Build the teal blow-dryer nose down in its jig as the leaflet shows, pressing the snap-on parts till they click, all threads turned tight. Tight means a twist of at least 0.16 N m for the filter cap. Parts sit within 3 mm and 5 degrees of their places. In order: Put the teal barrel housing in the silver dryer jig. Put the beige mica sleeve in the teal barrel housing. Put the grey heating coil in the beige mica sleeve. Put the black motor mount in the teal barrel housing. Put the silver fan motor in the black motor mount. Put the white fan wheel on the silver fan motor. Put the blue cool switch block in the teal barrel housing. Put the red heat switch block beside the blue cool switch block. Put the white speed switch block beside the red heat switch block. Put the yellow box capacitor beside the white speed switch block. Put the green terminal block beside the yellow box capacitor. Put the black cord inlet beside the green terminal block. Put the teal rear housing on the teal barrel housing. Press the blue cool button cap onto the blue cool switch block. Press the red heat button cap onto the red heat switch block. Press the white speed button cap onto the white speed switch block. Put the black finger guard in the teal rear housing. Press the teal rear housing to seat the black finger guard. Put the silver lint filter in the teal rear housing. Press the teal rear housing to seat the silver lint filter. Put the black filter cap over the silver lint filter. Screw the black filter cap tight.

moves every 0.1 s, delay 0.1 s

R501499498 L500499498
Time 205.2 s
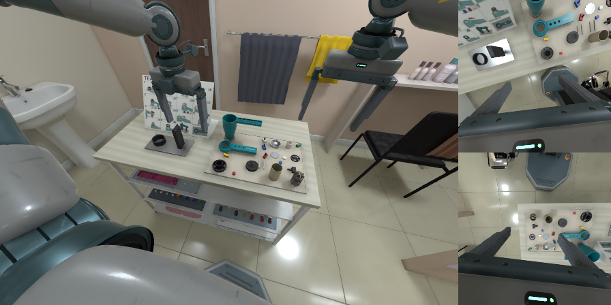C548 R569569341500600500408500539128e627515280 L462582355500600500592500461128e387491321 E523547

R500497498 L500497498
R500492499e499495501 L500492498e502493502
R500485499e499487502 L501485499e503486502
R500477499e499480501 L501477499e503478502
R500471498e499476501 L501471498e503475501
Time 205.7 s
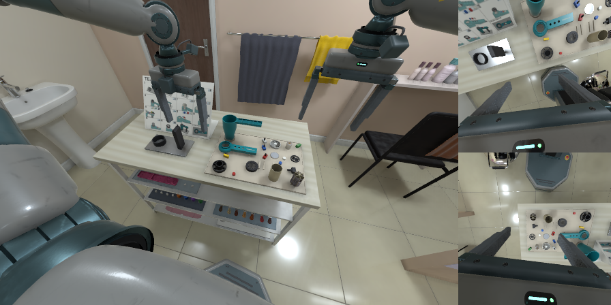C548 R569568341500600500408500539128e627514280 L462581355500600500592500461128e387489321 E523547

R501470498e499474501 L500469498e502474501
R501470498e499474501 L500469498e502473501
R501472498e499474501 L500471499e502473502
R500473498e499475501 L501472499e503473502
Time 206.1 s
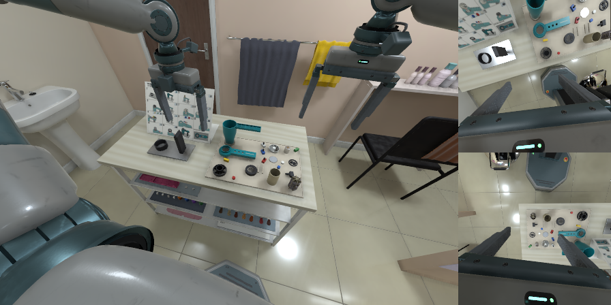C548 R569567341500600500408500539128e626513280 L462580355500600500592500461128e387489321 E523547

R500473498e499475501 L501473499e503474502
R500475498e500477502 L501475498e503475503
R501473498e500476502 L501473498e502474503
R501472499e500475502 L500472498e502473503
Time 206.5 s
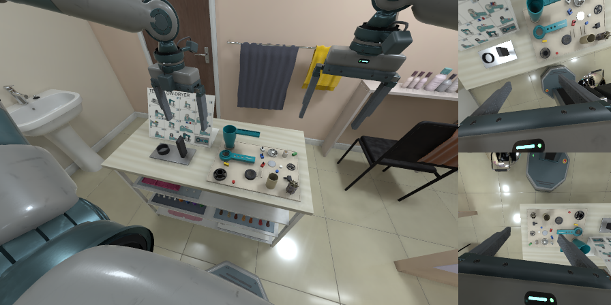C548 R569567341500600500408500539128e626513280 L462580355500600500592500461128e387489321 E523547

R501471499e499473501 L500471499e502472502
R500473498e499474501 L500473499e503473502
R500474498e499475501 L501474498e503474502
R500476498e500477501 L501476498e503476503
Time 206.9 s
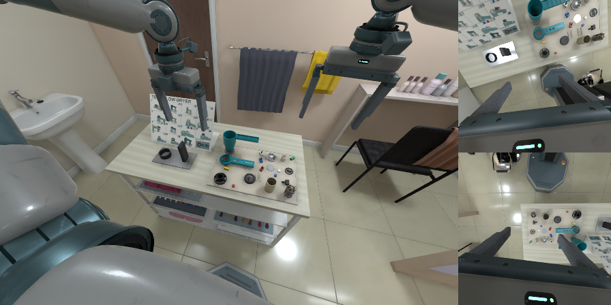C548 R569567341500600500408500539128e626513280 L462580355500600500592500461128e387489321 E523547

R501480498e501480502 L501480498e503477505
R501487498e501487502 L500487499e503484505
Re500494502 Le502492504
hold
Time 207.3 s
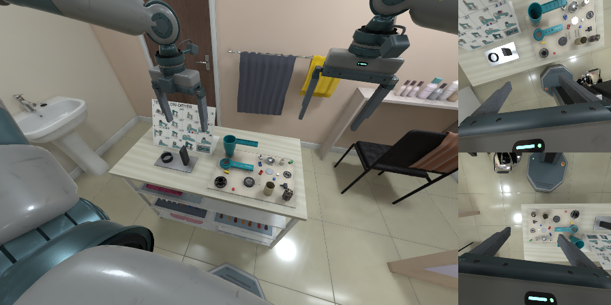C548 R569569340500600500408500539128e627515280 L462582355500600500592500461128e387491322 E523547

R500499499
L501498498
hold
hold
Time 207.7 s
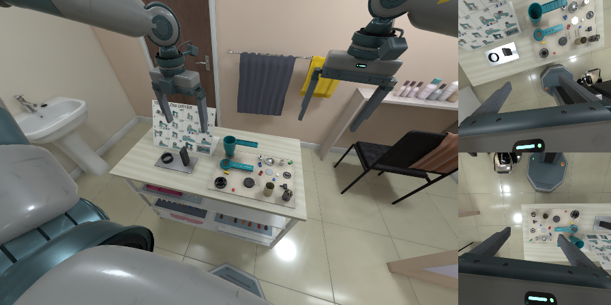C548 R569569341500600500408500539128e627515280 L462582355500600500592500461128e387491321 E523547

B501503504
B503512515
B505525530
B508538544
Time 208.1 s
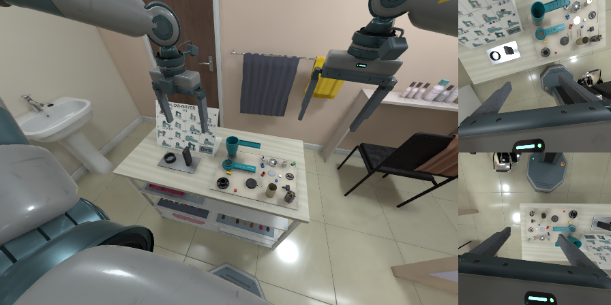C547 R568569341499600500408499539128e624515281 L462581355499600500592501461128e385491323 E523547

B510548555
B511556565
B510561571
B511562573
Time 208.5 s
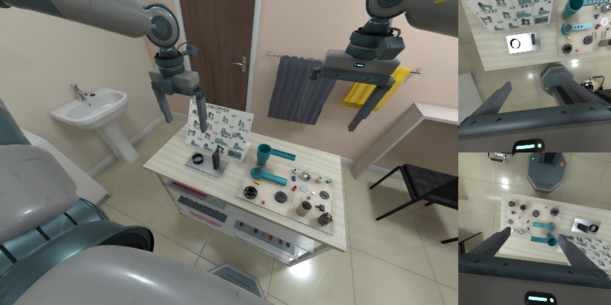C548 R568569341500600499408500539128e630515274 L462582355500600500592500462128e392491321 E523547

B510560572
B510556568
B509550560
B508541549
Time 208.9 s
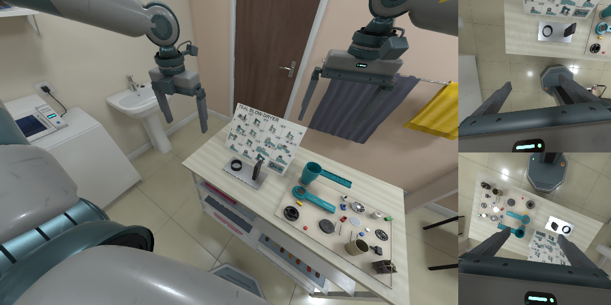C548 R569569340500600500408501539128e631515274 L463582354501600500592499461128e392491321 E523547

B506530535
B504517520
hold
hold
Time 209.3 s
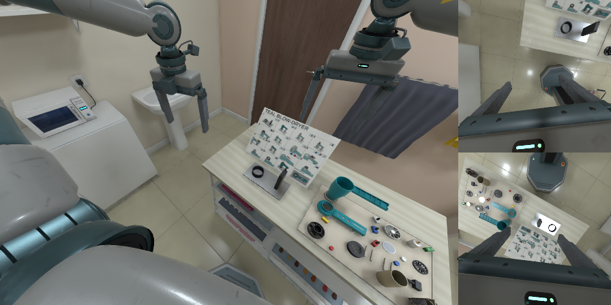C548 R570569340501600499408501539128e630515278 L464582354501600500592499461128e390490320 E523547

hold
hold
hold
hold
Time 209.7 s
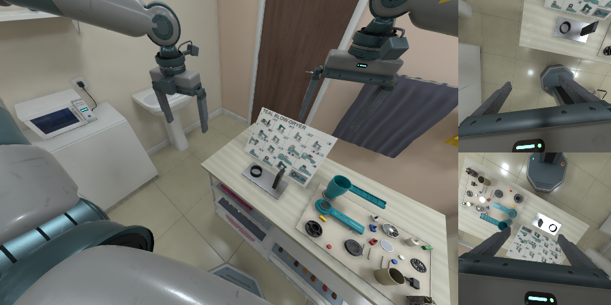C548 R569569341500600500408500539128e626515280 L462581355500600500592500461128e386490322 E523547

hold
hold
hold
hold
